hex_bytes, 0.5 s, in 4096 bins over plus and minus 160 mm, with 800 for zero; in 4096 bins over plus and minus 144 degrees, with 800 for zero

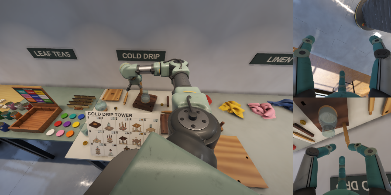R -63 461 653, 20 79 58, -53 -41 74, 37, tips 0 -27 147, 23 14 147, -23 13 147. L -355 324 -495, 0 100 0, 55 0 84, 142, tips 0 82 147, 71 -41 147, -71 -41 147. Base. Head -57 43. Camera 697, 0 69 73, 100 0 0

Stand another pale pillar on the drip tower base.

A8A8118497CD7D859FBD1800800800800800800800800800800800800800800800000800800800800800800800800800800800800800800
